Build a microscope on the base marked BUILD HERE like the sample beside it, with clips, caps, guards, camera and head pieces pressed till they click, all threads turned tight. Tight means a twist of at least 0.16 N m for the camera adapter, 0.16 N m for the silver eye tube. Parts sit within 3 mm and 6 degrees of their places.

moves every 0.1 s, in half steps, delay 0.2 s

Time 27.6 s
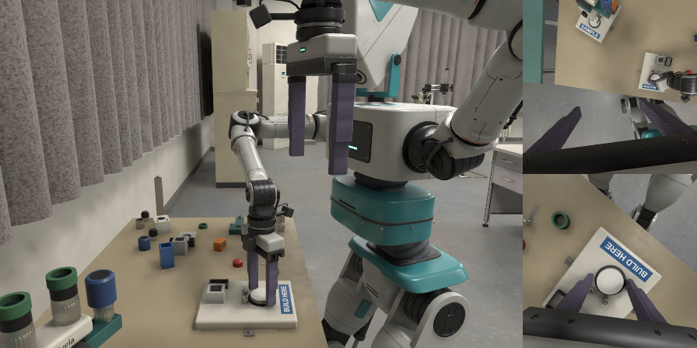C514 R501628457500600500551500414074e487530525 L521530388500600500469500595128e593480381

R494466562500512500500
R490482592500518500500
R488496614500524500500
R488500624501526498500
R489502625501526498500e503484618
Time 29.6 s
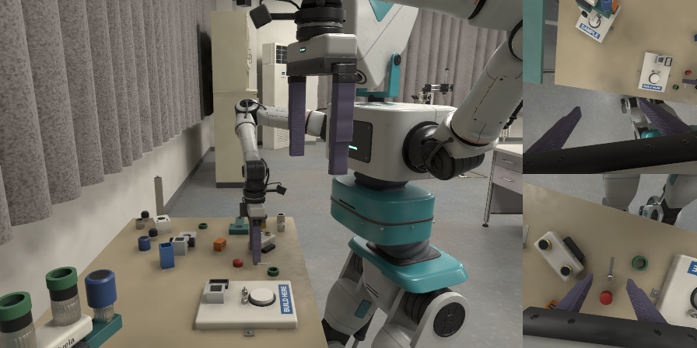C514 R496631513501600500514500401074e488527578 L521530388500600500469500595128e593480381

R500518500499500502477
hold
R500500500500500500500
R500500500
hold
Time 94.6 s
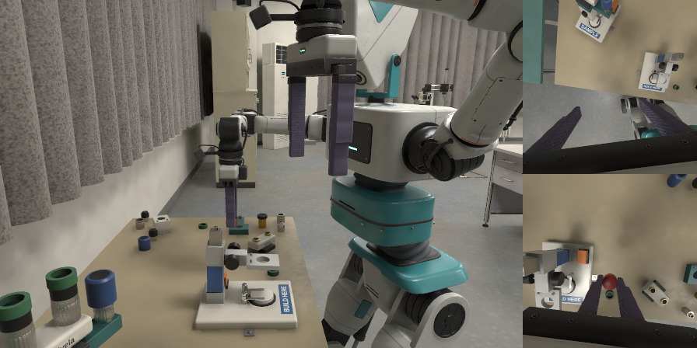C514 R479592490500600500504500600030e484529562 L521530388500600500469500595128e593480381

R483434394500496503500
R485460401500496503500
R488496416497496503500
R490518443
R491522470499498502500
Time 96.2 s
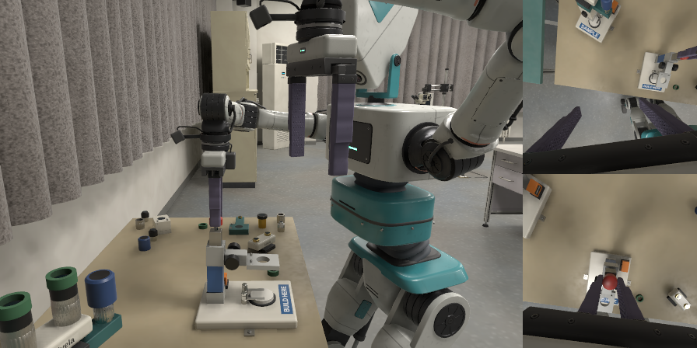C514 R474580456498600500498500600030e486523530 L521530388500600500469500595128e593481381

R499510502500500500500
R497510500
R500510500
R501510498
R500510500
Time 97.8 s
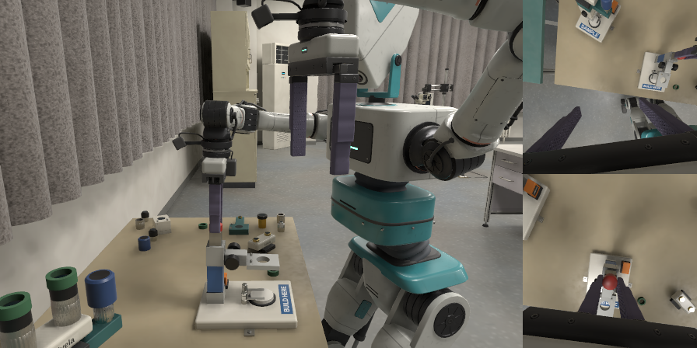C514 R473584456496600500499500600030e486525530 L521530388500600500469500595128e593481381

hold
hold
R500502500501500498528
hold
hold
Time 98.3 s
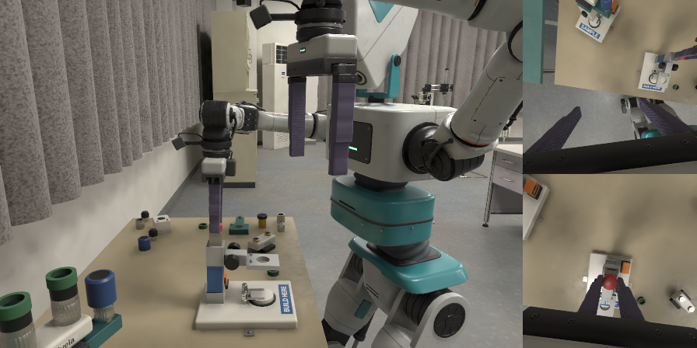C514 R473584456496600499499500600030e486525531 L521530388500600500469500595128e593481381

R502502501
hold
hold
hold
R500490500
R500478503
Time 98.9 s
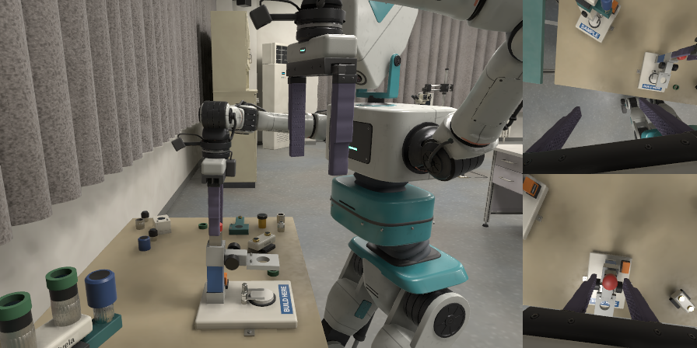C514 R473584456497600500499500600058e486525530 L521530388500600500469500595128e593480381

R505462519
R510452544
R515460577
R520482606500502497500
R523496621
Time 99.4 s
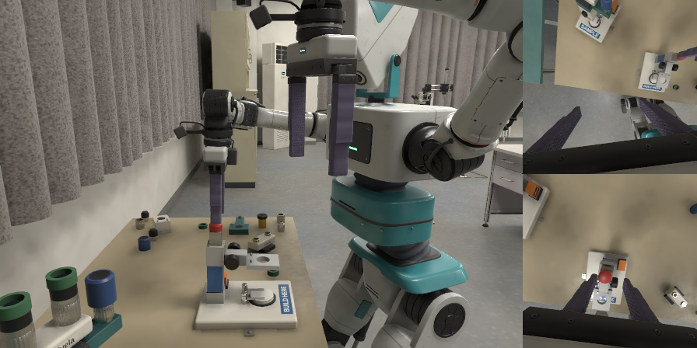C514 R475575463497600500499500600058e485521540 L521530388500600500469500595128e593481381

R527502627501502498500
R527502629501502498500
R528502631503502497500
R527500629503502497500
R527500629503502497500
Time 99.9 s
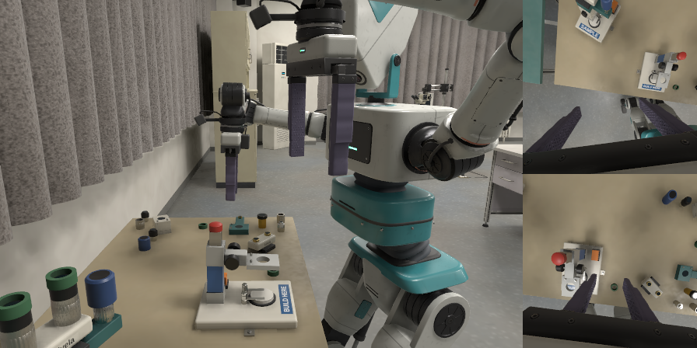C514 R482574497497600499501501600058e487524574 L521530388500600500469500595128e593481381

R527508629503502497500
R528518628503502497500
R526536624503502497500
R524558620501502498500
R522574613501502498500
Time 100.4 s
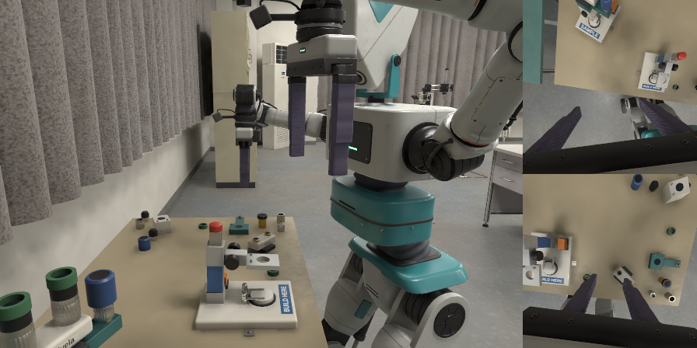C514 R488576529498600499503501600058e501528601 L521530388500600500469500595128e593481381

R523578608501502498500
R523580606501502498500
R521582604501502498500
R520580606e617494530
R520580606503502500500e603492519
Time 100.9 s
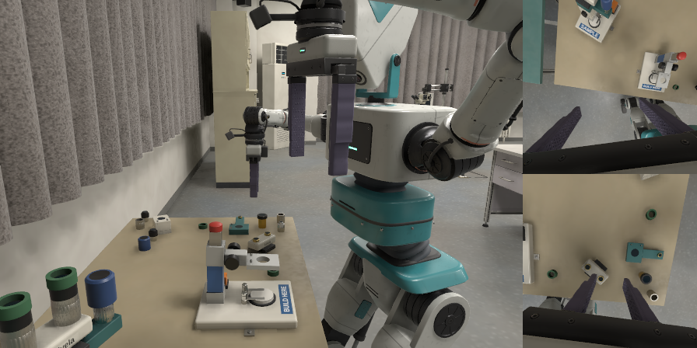C514 R495595559499600499505501600058e534534624 L521530388500600500469500595128e593481381

R519572595e586490511 L500500500
R517560581500502500500
R512542556
R505522529
R501508511
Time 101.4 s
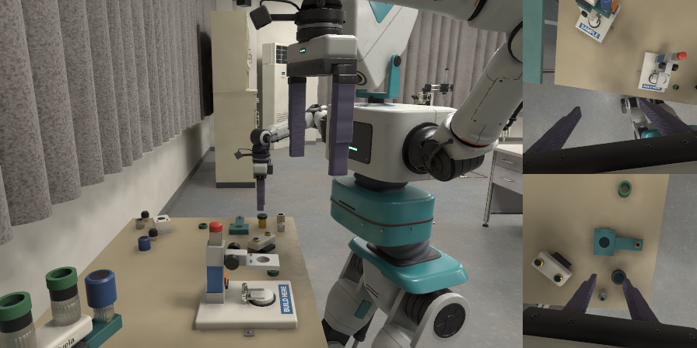C514 R501617588501600499507501600058e562531628 L521530388500600500469500595128e593481381

hold
hold
hold
hold
R500508500
R500518500
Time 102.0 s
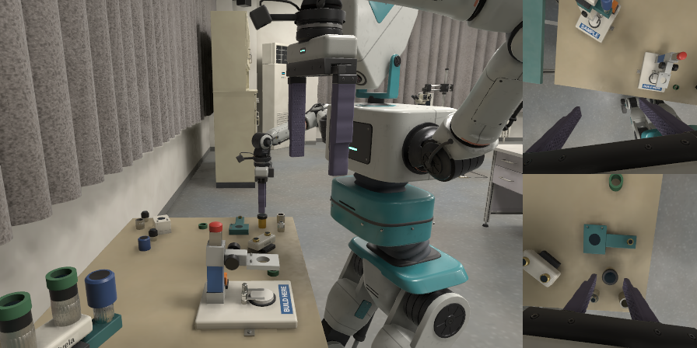C514 R501618590500600500507500600058e562531628 L521530388500600500469500595128e593481381

R500530500
R499536502
R499528502
R500514500
R500504500
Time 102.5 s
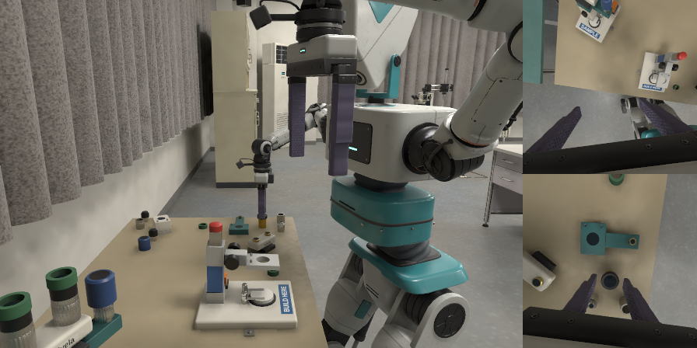C514 R501626590500600500507500600058e559531628 L521530388500600500469500595128e593481381

R500502500
hold
hold
R500500500502500501460
R500500500502500501460
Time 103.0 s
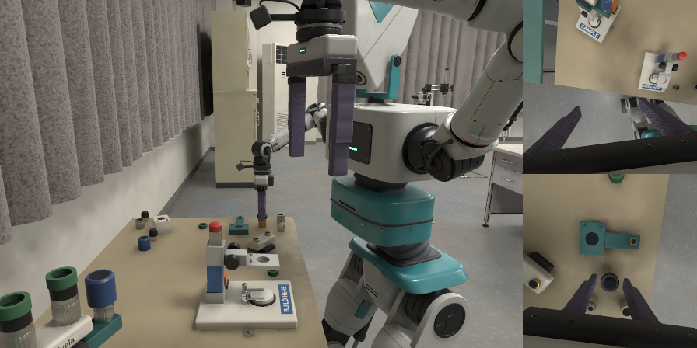C514 R501626590500600500507500600058e559531628 L521530388500600500469500595128e593481381

R500500500500500500460
hold
R500500500500500500460
R500500500500500500490
R500500500500500500490
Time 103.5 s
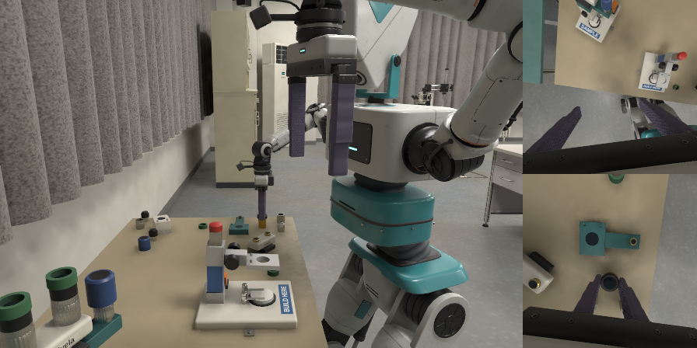C514 R501627590500600500507500600038e559531628 L521530388500600500469500595128e593481381

R500500500500500500490
R501498498
R501490493
R501476483
R498450458
R500426430e480514502
R501414413500498500500
R501414406
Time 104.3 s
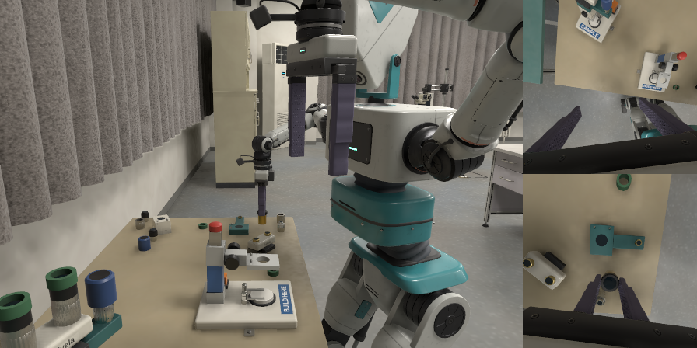C514 R501616581499600500507500600038e557532628 L521530388500600500469500595128e593481381

R502418404500498500500
R502420402
R500424398498498499500
R500432392497498500500
R500454385499498502500e367482423
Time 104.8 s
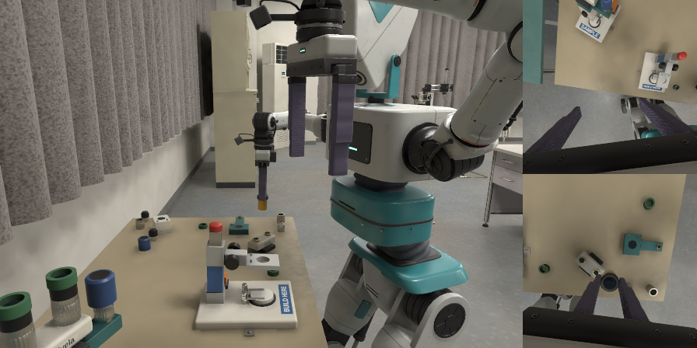C514 R501593554499600501505499600038e531534623 L521530388500600500469500595128e593481381

R501474378e367476403
R501490375500498500500e378482389
R502498376497496500500e400488379
R502500376e419490378
R502500373497498500500e434488372
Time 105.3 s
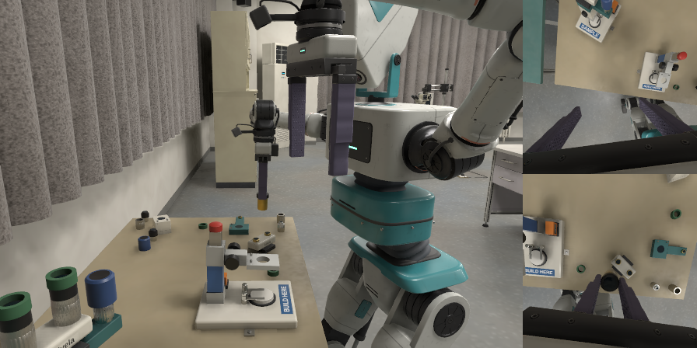C514 R501586522498600501503499600038e496530595 L521530388500600500469500595128e593480381

R502502373499498502500
R501502375497498503500
R501500375
R501500375497498500500
R498500378499496502500
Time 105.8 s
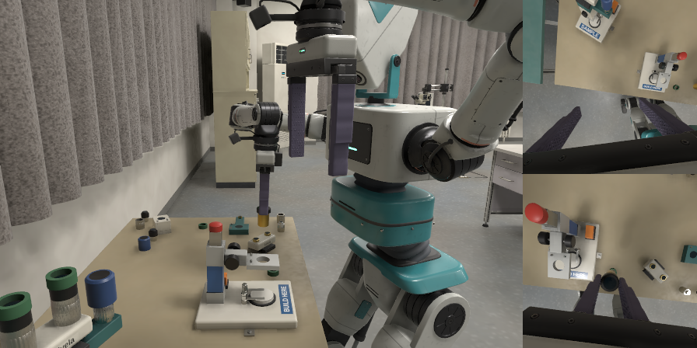C514 R502586491497600501501499600038e484527565 L521530388500600500469500595128e593481381

R498502385
R500514405496498502500
R498524429
R497524456
R496518479
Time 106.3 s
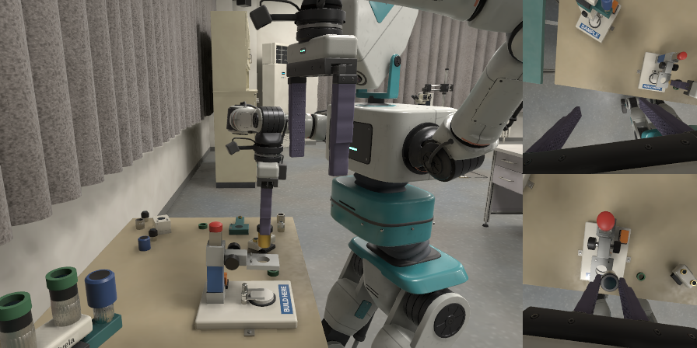C514 R502589460496600501499499600038e485527531 L521530388500600500469500595128e593481381

R498510493
hold
hold
R500500500
R500502500
R500506500500498503500
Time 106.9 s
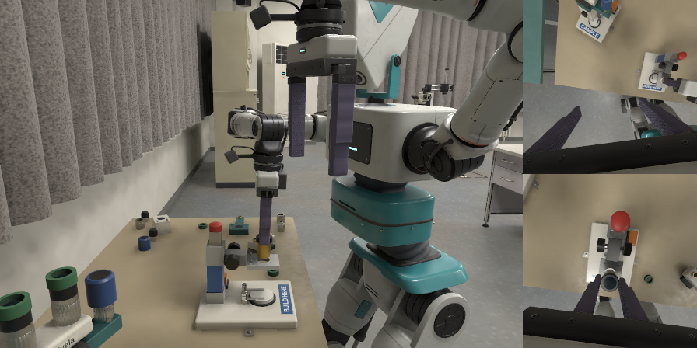C514 R502591457496600500499500600038e486528530 L521530388500600500469500595128e593481381

R500508500
R500508500
R500508500
R500510500
R500510500
